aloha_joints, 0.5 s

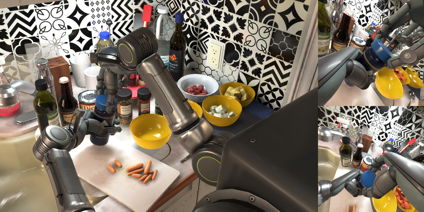R joints 44 -13 96 -19 -101 34, 733 -42 191, 6 21 -98, 94 -35 -1, 66, tips 18 14 148, 28 97 149, 7 98 149, -12 47 79, -26 46 71. L joints 36 -2 67 58 -62 12, 727 -66 84, -24 -86 -45, -97 25 4, 2, tips 17 -40 144, 26 -65 147, 6 -54 145, -15 -66 144, -33 -94 130. Torso joints 863. Camera 1 367 759, 63 -52 -58, -63 -78 2
[0.627, -0.038, 1.177, 1.015, -1.086, 0.216, 0.02, 0.017, -0.040, 0.144, 0.026, -0.065, 0.147, 0.006, -0.054, 0.145, -0.015, -0.066, 0.144, -0.033, -0.094, 0.130, 0.773, -0.223, 1.679, -0.332, -1.760, 0.587, 0.58, 0.018, 0.014, 0.148, 0.028, 0.097, 0.149, 0.007, 0.098, 0.149, -0.012, 0.047, 0.079, -0.026, 0.046, 0.071, 0.863]

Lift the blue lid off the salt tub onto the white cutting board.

[0.634, -0.036, 1.168, 1.016, -1.089, 0.222, 0.00, 0.021, -0.067, 0.135, 0.024, -0.051, 0.141, 0.006, -0.053, 0.145, -0.014, -0.063, 0.143, -0.032, -0.094, 0.130, 0.767, -0.218, 1.687, -0.308, -1.751, 0.559, 0.40, 0.018, 0.022, 0.148, 0.028, 0.091, 0.149, 0.007, 0.092, 0.149, -0.012, 0.047, 0.078, -0.025, 0.046, 0.070, 0.863]
